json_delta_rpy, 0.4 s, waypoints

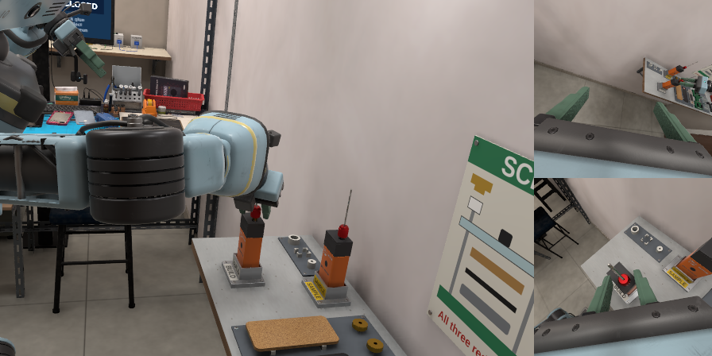R 584 -186 152, 41 49 -77, 77 -64 0, 36. L 374 357 315, 66 -38 -65, -18 -92 35, 110. Base. Camera 170 -1001 552, 44 83 -34, 90 -43 12

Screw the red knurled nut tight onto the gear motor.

{"right": {"position": {"x": 1.7, "y": -0.7, "z": 4.0}, "rotation": {"roll": -10.0, "pitch": 7.7, "yaw": 19.6}}, "left": {"position": {"x": 0.2, "y": 0.0, "z": -0.1}}, "base": {"forward": 0.0, "left": -0.1, "turn_left": 0.0}}
